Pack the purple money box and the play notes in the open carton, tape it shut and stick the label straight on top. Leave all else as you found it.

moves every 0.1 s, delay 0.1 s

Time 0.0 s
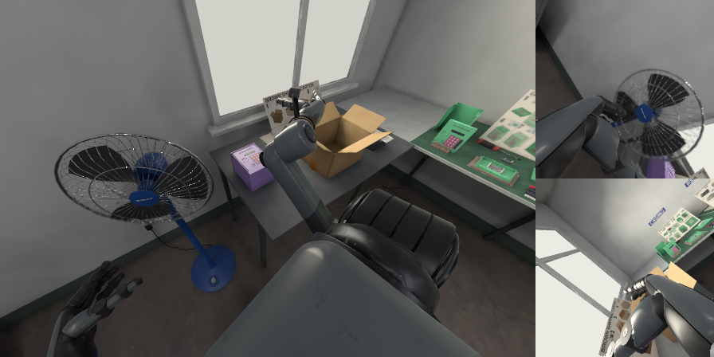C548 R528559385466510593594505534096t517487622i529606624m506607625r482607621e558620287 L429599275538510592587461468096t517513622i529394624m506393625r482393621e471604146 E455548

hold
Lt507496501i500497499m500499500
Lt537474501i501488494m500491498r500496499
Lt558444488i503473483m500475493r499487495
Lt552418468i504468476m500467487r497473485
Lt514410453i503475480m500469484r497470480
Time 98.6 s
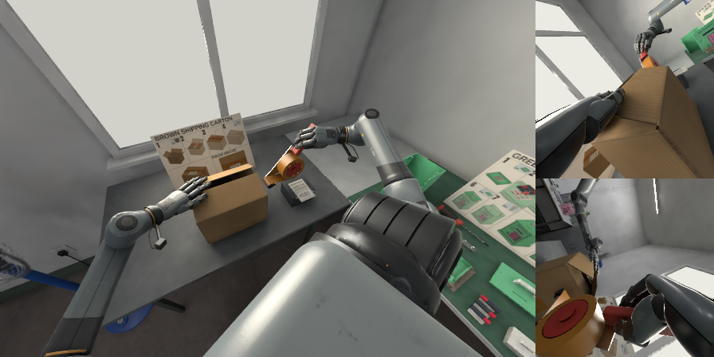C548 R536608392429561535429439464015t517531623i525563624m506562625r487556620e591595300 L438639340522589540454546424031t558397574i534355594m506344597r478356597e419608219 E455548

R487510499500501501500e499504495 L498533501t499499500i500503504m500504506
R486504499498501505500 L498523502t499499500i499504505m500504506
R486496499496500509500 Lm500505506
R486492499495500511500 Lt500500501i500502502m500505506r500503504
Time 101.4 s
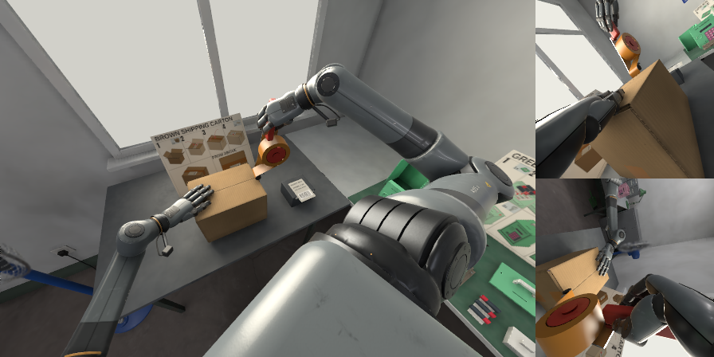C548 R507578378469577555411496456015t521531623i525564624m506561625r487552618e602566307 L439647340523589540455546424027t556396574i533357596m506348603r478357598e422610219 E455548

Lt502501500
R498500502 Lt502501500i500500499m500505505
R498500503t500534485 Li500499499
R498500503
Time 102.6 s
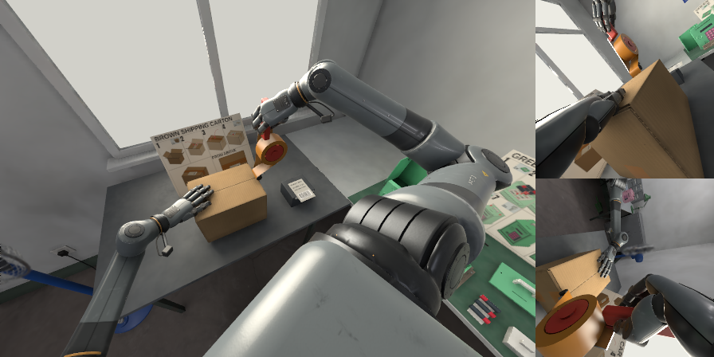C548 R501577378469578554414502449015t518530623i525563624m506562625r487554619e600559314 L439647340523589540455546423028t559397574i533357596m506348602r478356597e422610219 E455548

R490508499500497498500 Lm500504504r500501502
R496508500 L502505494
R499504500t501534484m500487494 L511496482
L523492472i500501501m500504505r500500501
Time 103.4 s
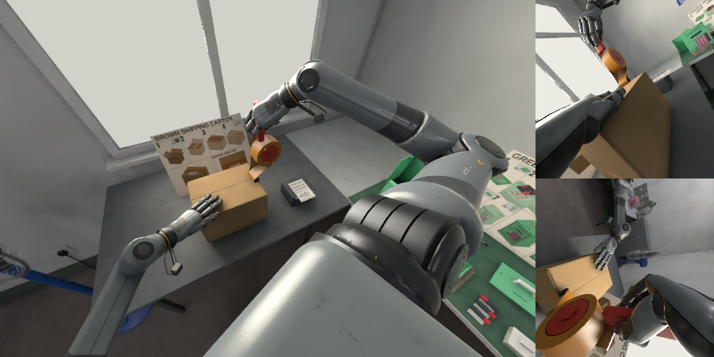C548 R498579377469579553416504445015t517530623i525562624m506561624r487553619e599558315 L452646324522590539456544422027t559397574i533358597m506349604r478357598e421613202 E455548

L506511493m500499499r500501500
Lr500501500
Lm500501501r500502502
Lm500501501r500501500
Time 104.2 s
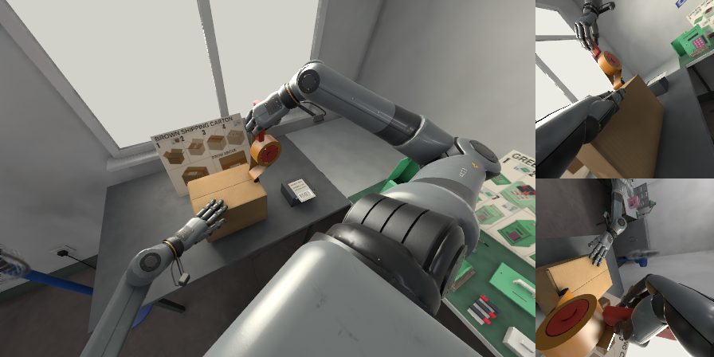C548 R498579377469579553416504445015t517529623i525562624m506561624r487554619e598563315 L455647322523589540457546423030t558397574i534355594m506345599r478354595e423613200 E455548

Re490527503 Lm500502502r500503502
R494503497500501498500e489521505 Li499504505m500504504r500502500
R486504493501501497500e492507507 Li499505506r500502500
R477504488 Lm500505505r500503501
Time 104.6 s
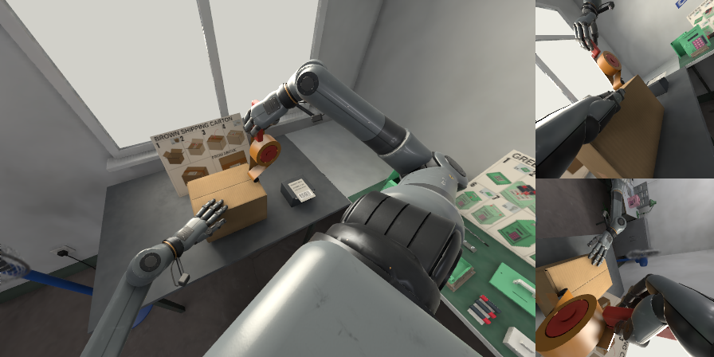C548 R495579376470579554416505446015t516529623i525561623m506561624r487554619e593571318 L455647322523589540457546422030t558397574i534355594m506345599r478355594e423614200 E455548

R470504485 Lr500503502
R467505485 Lr500503503
R466506485t506536484i499484494r500497499 Li499506507m500505505r500502504
R466506485 Lm500507508
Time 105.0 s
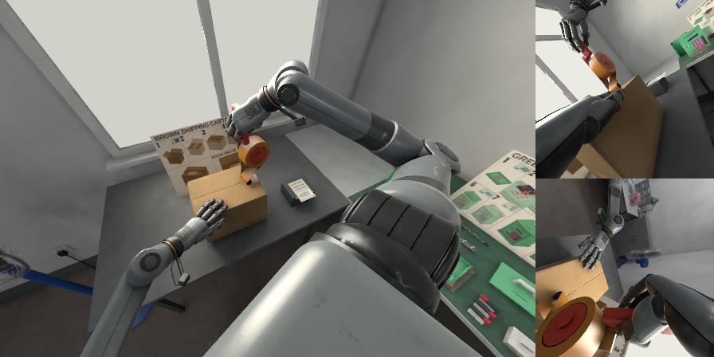C548 R481579370471579554416506446015t514529623i525561623m506562624r487555620e590565324 L455647322523589540457546422030t558397574i534356594m506346599r478356594e423613200 E455548

R466506484 Lr500503504
R466506485 Lm500507508r500503504
R467506485 Li499506506m500505507r500503504
R467506485 Lm500506507
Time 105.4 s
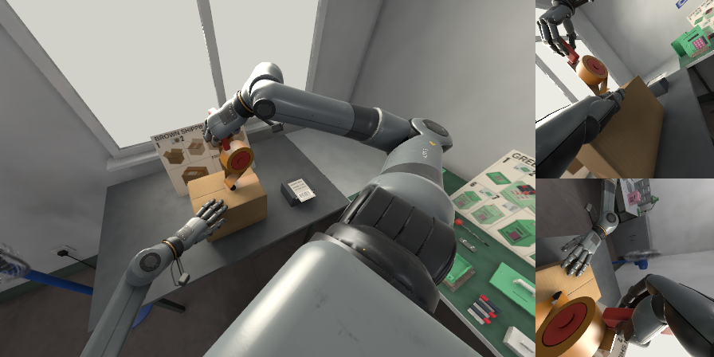C548 R467579363471579554416507446015t515529623i525561623m506562624r487555620e583556332 L455647322523589540457546423029t558397574i533356596m506347601r478356596e423614200 E455548

R466506485 Li499506506m500505506r500504505
R466506486 Li499506507m500506506r500503504
R466506486t508536484r500496498 Lm500504505r500503504
R466506486 Lm500505505r501504505
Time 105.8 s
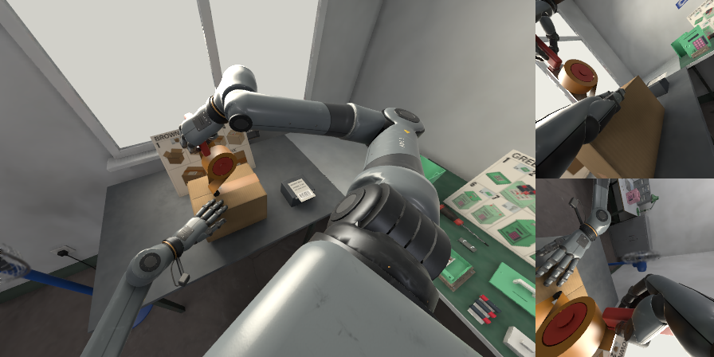C548 R452579357472579554416507446015t515529623i525561623m506562624r487555620e571558340 L455647322523588541457547423028t558397574i533357596m506347601r478356597e423614200 E455548

R466506485 Li499506506m500504505r500503504
R469505487 Lm500506506
R473504489501500498500 Lm500505505r500502503
R473503489503500493500 Li499506506m500507506
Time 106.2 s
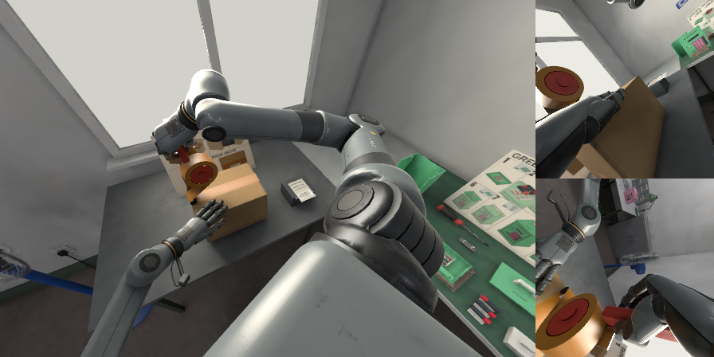C548 R439580350473579554416508446015t518529624i525562624m506561624r487552619e556564345 L455647322523588541457547423028t558397574i533357596m506347602r478356597e423614200 E455548

R471501488505500489500 Lm500504504
R469503486506500487500 Lm500504504r500502502
R468504486507500485500 Lm500504505r500502503
R468505486508500484500 Lm500504505
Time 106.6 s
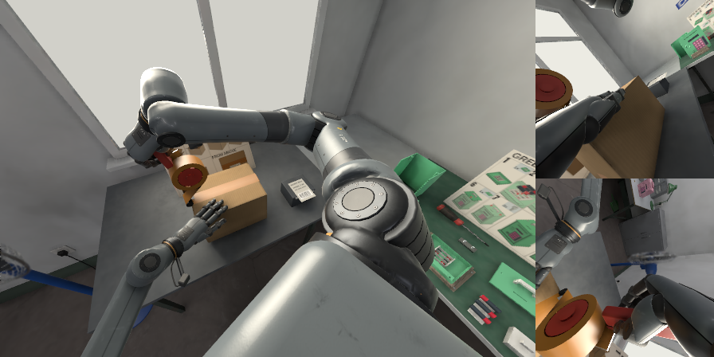C548 R427580345488578561420529448015t518529624i525562624m506561624r487553619e532561348 L455647322523588541457547423028t558397574i533357596m506347601r478355597e423614200 E455548

R468504486508500484500 Lr500502502
R470505487509499484500 Lm500505505
R473507487509499483500e448481485
R474511487508500484500t502536483i499481493r499500500e451483481
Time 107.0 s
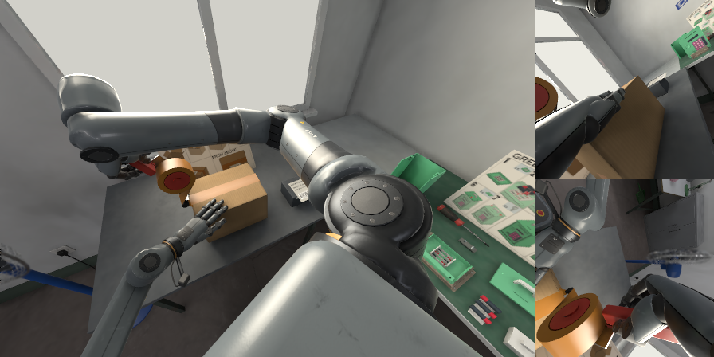C548 R414584339508571570431555452015t520530624i525563624m506561624r487552618e508555343 L455647322523588541457547423028t558397574i533357596m506347601r478355597e423614199 E455548

R474514488508500484500e455488477 Li499506507r500503503
R475516488508500483500
R475516489508500483500
R475516488508499484500
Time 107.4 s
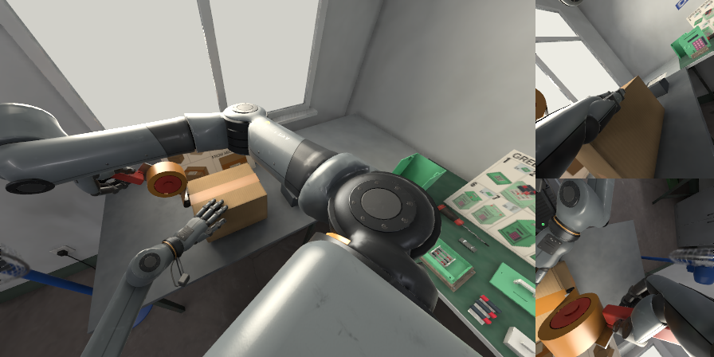C548 R404590334525558577447575460015t520530623i525563624m506561624r487552618e487551331 L455647322523588541457547423028t558397574i533357596m506347601r478356597e423614199 E455548

R476516488508499484500t501536483
R485510492505499489500
R495503497
R500500501501500499500 L500508500
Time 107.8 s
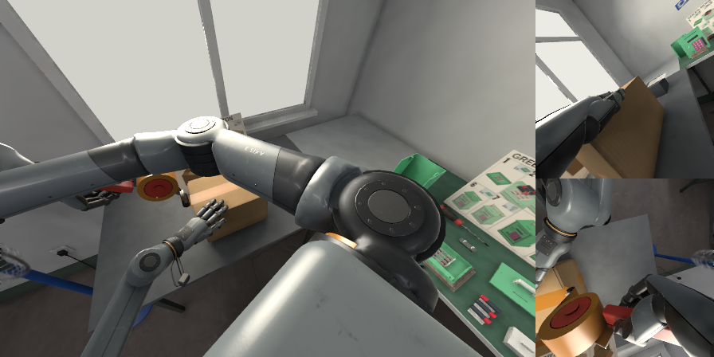C548 R397594331532548581460585466015t519530623i525563624m506561624r487552618e476550318 L456647322523588541456547423028t558397574i533357596m506347601r478356597e424614200 E455548

hold
Rt500536483
hold
hold
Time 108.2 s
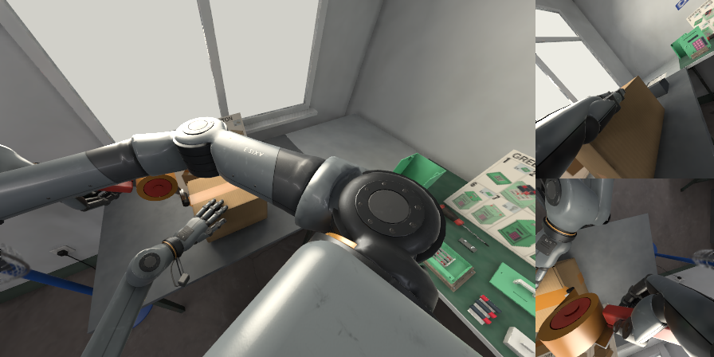C548 R397594331532548582460585466015t518530623i525563624m506561624r487553618e476550318 L455647322523588541457547423028t558397574i533357596m506347601r478356597e423614200 E455548

R502499500 Lr501503504
R503499500
hold
Lr501503503
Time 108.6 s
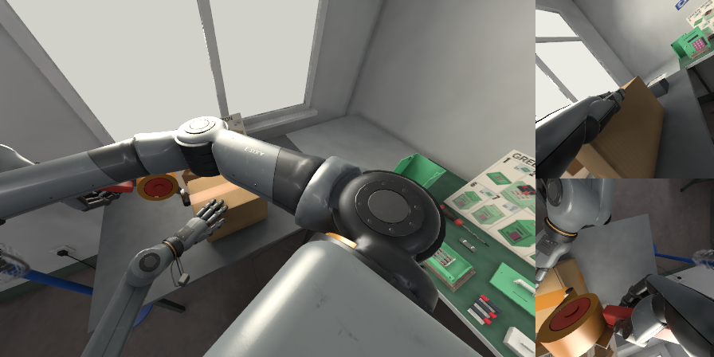C548 R398594331532548582460585466015t518530623i525563624m506561624r487553618e476550318 L455647322523588541457547423028t558397574i533357596m506347601r478356597e423614200 E455548

Lr500502502
hold
Li499507506r501503503
hold
R501498500e499502500 L499507499e494504503
Rt500535483r500501501e499506500 L499507499e492509503
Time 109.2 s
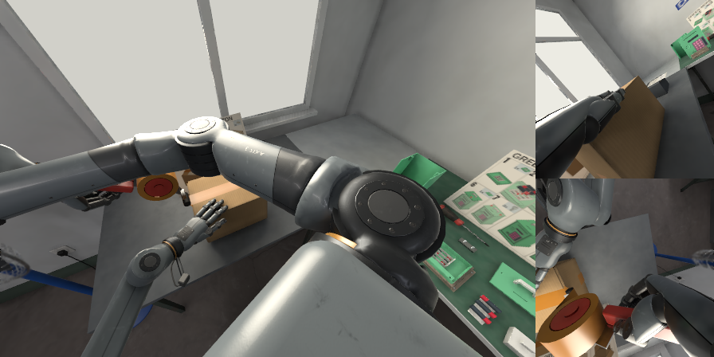C548 R398593331532548582460585466015t518530623i525563624m506561624r487553618e476550319 L455646322523588541457547423028t558397574i533358596m506347601r478356597e423614199 E455548

R500499500501500498500e499508499 Li499506506e490511503
Re498508498 Li499505506e489511504
Re498508498 Le489512504
Re499509499 Le490511504
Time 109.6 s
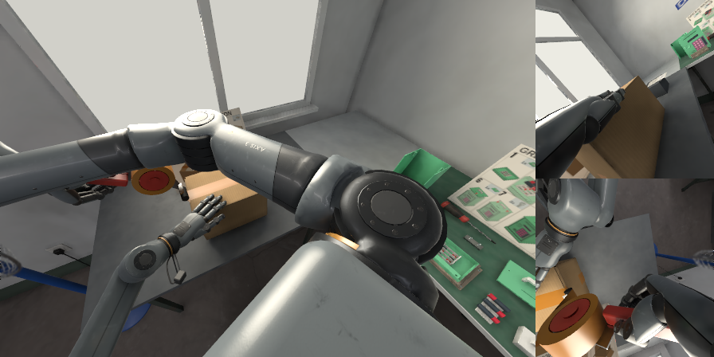C548 R398585331532548582460585466015t517530623i525563624m506562624r487554620e476546318 L455638322523588541457547423028t558397574i533357596m506347601r478356597e420612200 E455548

Re499509499 Li499507508e491510504
Re500509499 Lm500505506e492509504
Re500510499 Li499507507r501503504e492509504
Re500510499 Le491509504
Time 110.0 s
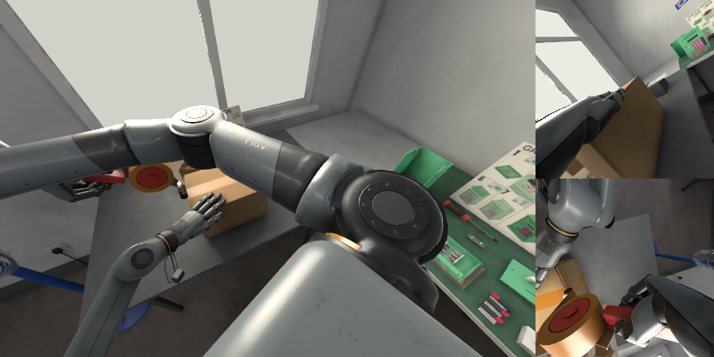C548 R398584331533548582460585466015t517530623i525563624m506562624r487554620e475545318 L455637322523588541456547423028t558397574i533358597m506347602r478356597e420612200 E455548

Re500510499 Lm500504505e491509504
Re500510499 Le490509504
Re500510499 Lm500503504e490509504
Re500509499 Lm500506506r501502503e490509504
Re500509499 Lm500507507e491509504
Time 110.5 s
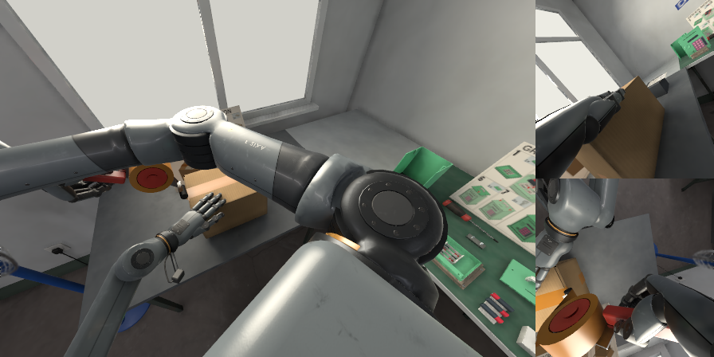C548 R398584331533548582460585466015t517530623i525563624m506562624r487554620e476545318 L455637322523588541457547423028t558397574i533358597m506347602r478356597e420612200 E455548

Re500509499 Le491509504
Re500509499 Lm500504504r501505505e490509504
Re500509499 Li499506507m500503503r501506506e490509504
Re500509499 Lr500502501e490509504
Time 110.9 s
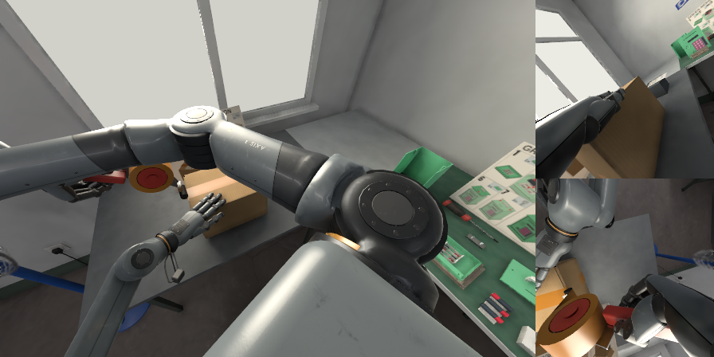C548 R398584331533548582460585466015t517530623i525563624m506562624r487554620e475545318 L455637322523588541457547423027t558397574i533358597m506348602r478356598e420612200 E455548

Re500509499 Lr501502502e490509504
Re500509499 Li499506506r500501501e490509504
Re500509499 Li499506506e490509504
Re500509499 Le490509504
Re500509499 Le490509504
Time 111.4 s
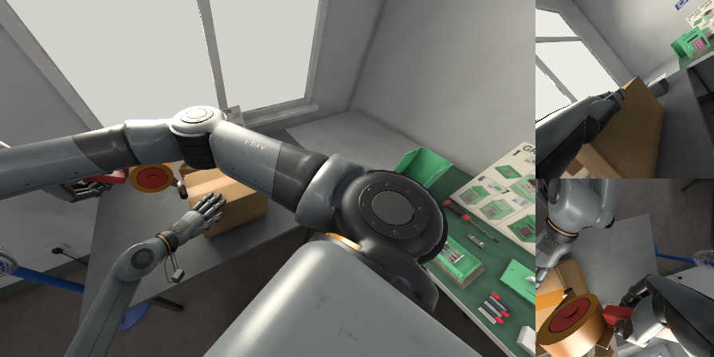C548 R398584331533548582460585466015t517530623i525563624m506562624r487554620e476545318 L455637322523588541456547423028t558397574i533357596m506347601r478356597e420612200 E455548

L500500500500500500500
hold
R499502499501501499500 L500502500r500501501
R496511496504502497500t500535484m500488495r500499499e491499488 L499506500i499503504m500501501r500499499
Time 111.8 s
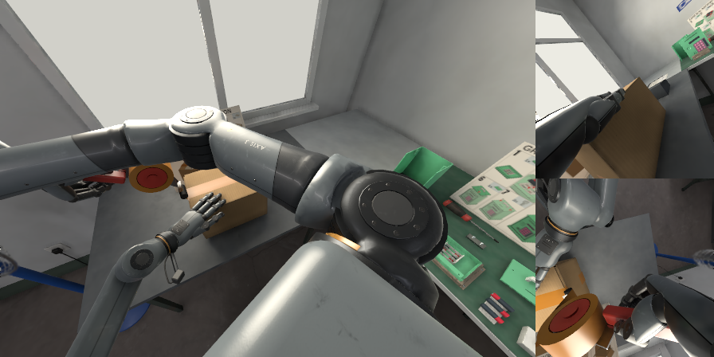C548 R398585331533547582460585467015t517530623i525563624m506562624r487554620e475545317 L456637322524588542457548424026t558397574i533359599m506349604r478357599e421612199 E455548

R493519495508504496500e485499478 L499509500i499503503
R492521496509505495500 Li499503503m500501500r500499499
R495519500508504493500 Li499503504m500501501
R502511506507502490500 Li499504505
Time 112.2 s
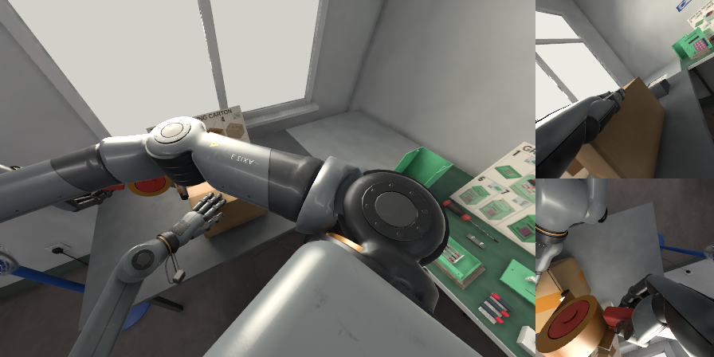C548 R394592329541535584465591479015t514530623i525562624m506562624r487554619e469547305 L456638322524587542457549424028t558397574i533357596m506347601r478355596e422612200 E455548

R508505510506501490500t504536484i499483494e494503481 L500505501i499505505m500503504r500501500
R509508509503501493500e498500494 Lm500503504r500501501e499499502
R505513505e499501497 Li499504505
R501516501e499501496 Li499505505r500501502e500497502
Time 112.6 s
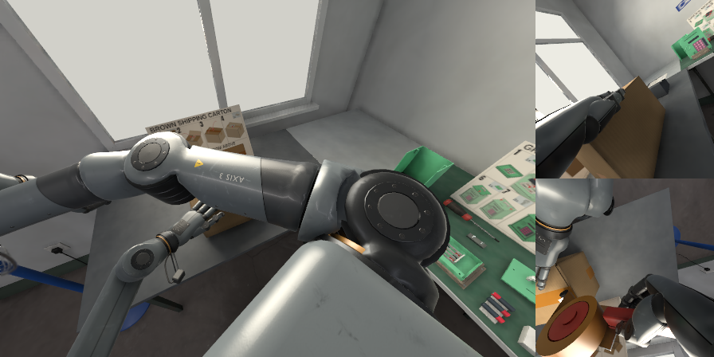C548 R396594332544527585473595484016t514530623i525562624m506563625r487555620e466546299 L455636322524587542457549424028t558397574i533357596m506347601r478355596e420612199 E455548

R498517498
R499516499 Li499506506m500503503
R501516499t508536484i499484494r500496498 L499505500i499505505r500501500
R500508501 L498505500r500501501
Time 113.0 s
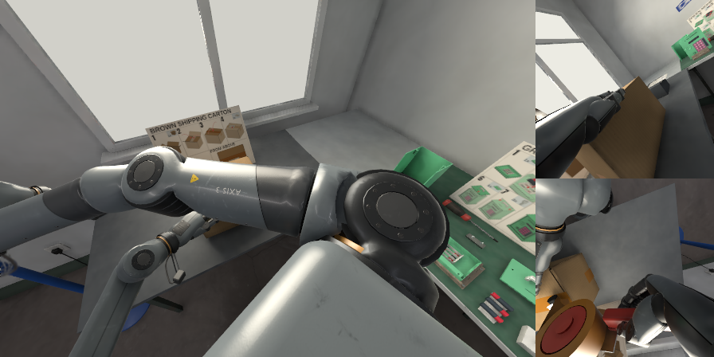C548 R396602331545526585474595484015t511530623i525561624m506564625r486558621e465551296 L456637322524587542457549424028t558397574i533357596m506347601r478355596e421612199 E455548

R499503500499500502500
R498500500 Lm500503503
Rt511535484i499485494m500485493r500493497
R499500501 L499505500r500502502
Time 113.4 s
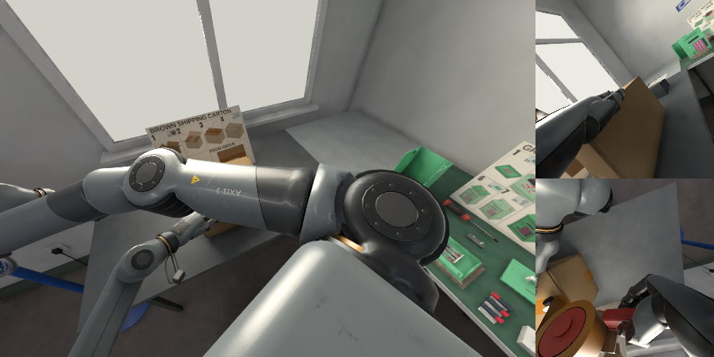C548 R396602331545527585474595484015t512530623i525561624m506564625r486559621e465552296 L455637322524587542457549424028t558397574i533357596m506347601r478355596e421612199 E455548

Lm500503504
Li499506506
R498499500498500503500t511535484r500493497 L499501498
R495492497496500509500 L500487494497500502500i499506507
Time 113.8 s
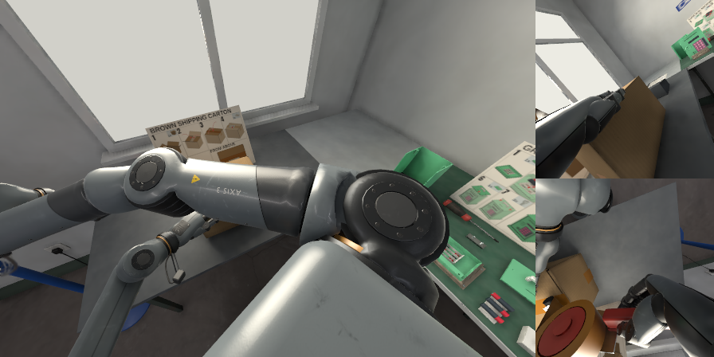C548 R396602331544527585473595483015t512530623i525561624m506564625r486559621e466551297 L456637322524587542457549424028t558397574i533358597m506347602r478356597e421612199 E455548

R492483494493500514500 L501474491496500503500i499505506
R492474494492500517500t512536484 L500467488497501502500i500500501m500500499
R495467495492500517500 L498467484498501501500i500496496m500498497r500499499
R498458497493500514500e518472529 L496469481i501495495
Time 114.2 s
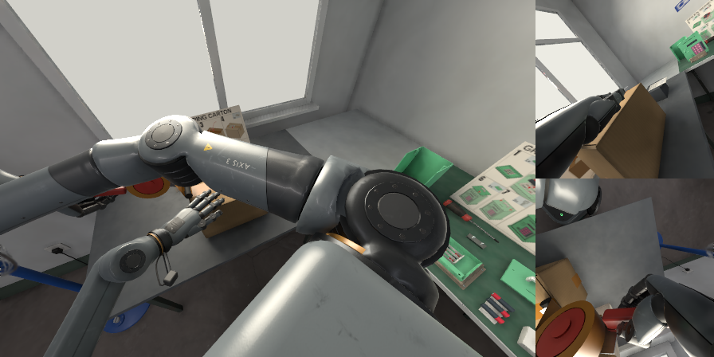C548 R393592328537544582454585475015t515531623i525562624m506564625r487557620e471542310 L456625316522590538455544422025t558397574i533361601m506349603r478357598e415608197 E455548

R500452500495501511500e515472520 L494470480m500498498
R501447502496501509500t501534484i498477492m500490496r500501501e513474514 L493471479
R502448500496500508500e513476511 L493471478i500499498
R502448500496500507500t498534484i498477491r500501501e512477507 L493472478i500498498
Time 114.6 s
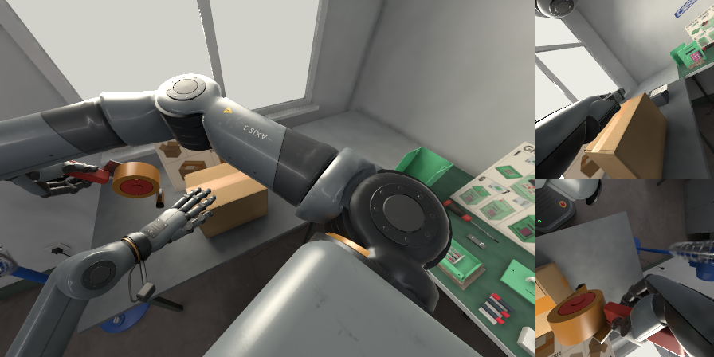C548 R393572328529555578441575469015t523532623i525566625m506561624r487553619e478530318 L453612307522590538455544422028t558397574i533357597m506347601r478356597e410604190 E455548

R502455500497500506500 L494476481
R501474500499500503500 L497486489
L499496497
Rt499533484m500489495r500499500 Li500501500
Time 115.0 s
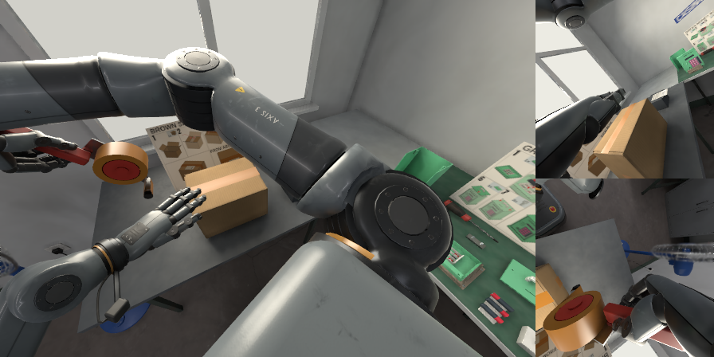C548 R393560328525559577437570467015t521532623i525565625m506561624r487553619e480526320 L451605302522590538455544422029t558397574i534356595m506347601r478356597e408601186 E455548

Li500501501
R501499500 Li500501501
Rr500501501
R502498498 L501500498
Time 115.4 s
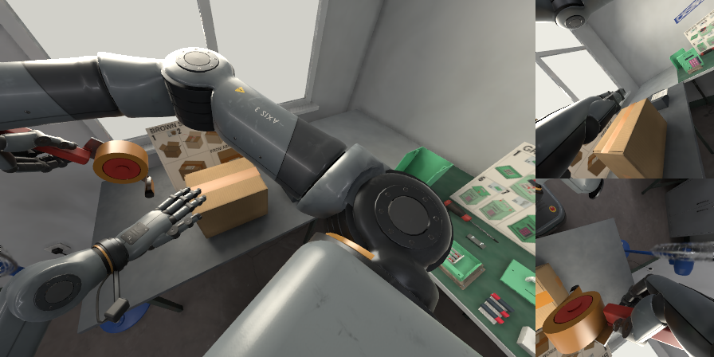C548 R393560328525559577437570467015t520531623i525565625m506562624r487553619e480526319 L451606302522590538455544422028t558397574i533357596m506347601r478356597e408601186 E455548

hold
Rt499533484r500503501
hold
hold
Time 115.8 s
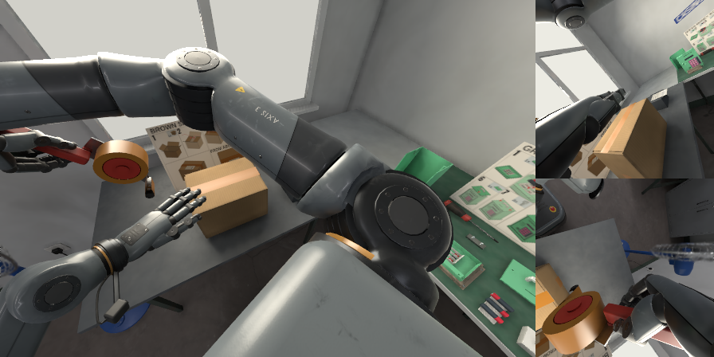C548 R393560328525559577437570467015t519531623i525565624m506562625r487555621e480526319 L451606301522590538455544422028t558397574i533357596m506347601r478356597e408601186 E455548

R501498499i499479492m500487495r500499499 B500500502
B500500514
B500500533
R499499497r500497499 L499499498500499500500 B500500550
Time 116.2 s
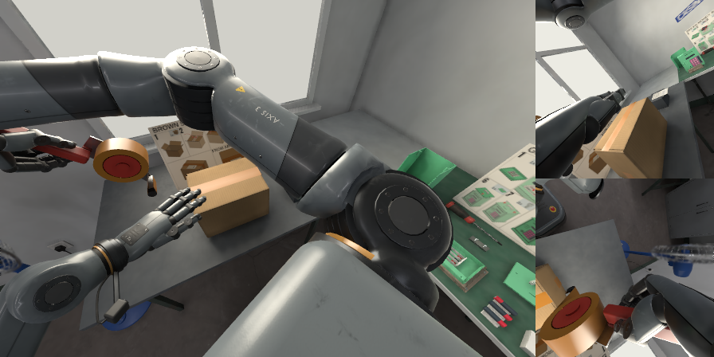C548 R393560328525559576437570467016t518532623i525565624m506563625r487555620e480525319 L451606301522590538455544422028t558397574i533357596m506347601r478356597e408601185 E455548

B500500556
R498499495 B500500552
Rr500501500 B500500539
R503498502 B500500519
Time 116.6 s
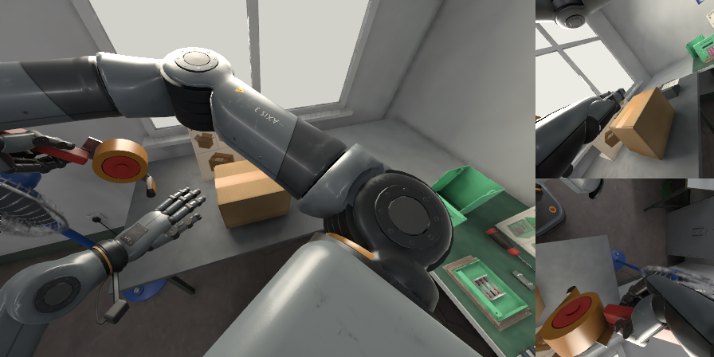C548 R393560328525559577437570467016t518532623i525565624m506563625r487553619e480526320 L451605301522590538456544422028t558397574i533357596m506347601r478356597e409601186 E455548

R504498504 L503500502
R504499504r500498500
hold
hold
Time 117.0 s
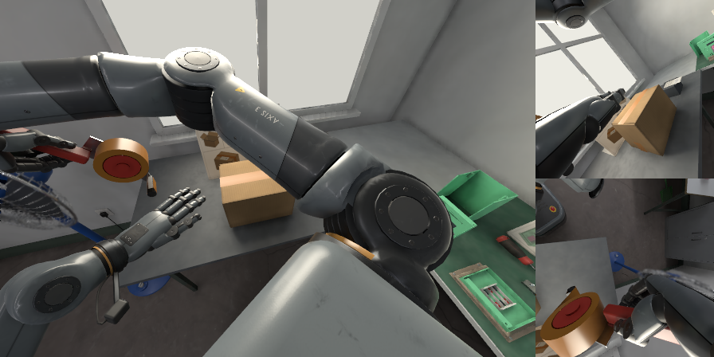C548 R393560328525559577437570467016t518532623i525565624m506563625r487553620e480526319 L451606301522590538456544422028t558397574i533357596m506347601r478356597e408601185 E455548

Rt500533485r500502500
Rr500503501
hold
Rr500498499
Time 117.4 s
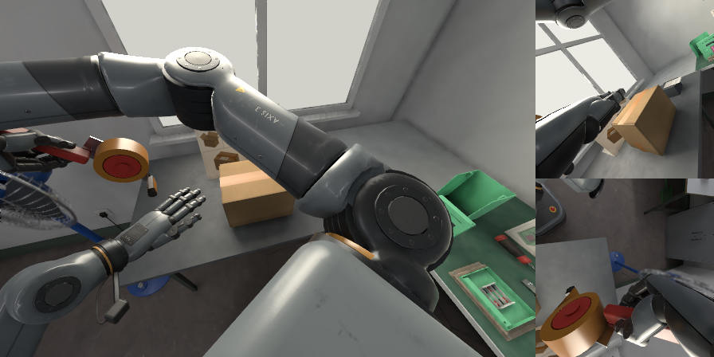C548 R393560328525559577437570467016t517532623i525565624m506563625r487556620e480526320 L451606301522590538456544422028t558397574i533357596m506347601r478356597e408601186 E455548

L501500500
hold
Re499506501
Re497515502
